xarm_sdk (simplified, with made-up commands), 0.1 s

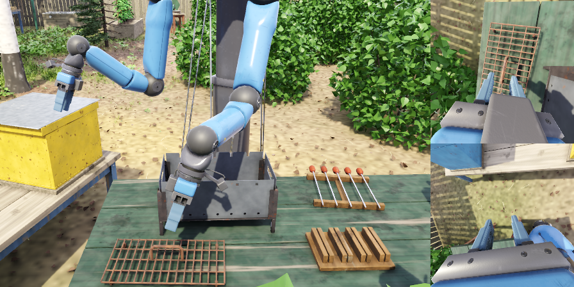R 449 -387 278, 35 -16 -92, -86 -45 -25, 40. L 640 239 131, 36 -18 -91, -84 -50 -24, 36. Base. Camera 1262 728 687, -79 -46 -40, -51 86 1
right.set_servo_cartesian([448.7, -387.3, 277.7, -164.9, -17.4, -67.2])
right.set_gripper_position(362)
left.set_servo_cartesian([639.8, 238.7, 130.9, -165.5, -19.2, -64.2])
left.set_gripper_position(326)
base.move(0.0, 0.0, 0.0)

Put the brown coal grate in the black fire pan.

right.set_servo_cartesian([448.8, -387.4, 277.5, -164.9, -17.4, -67.2])
left.set_servo_cartesian([647.8, 235.7, 95.5, -164.4, -19.2, -65.1])
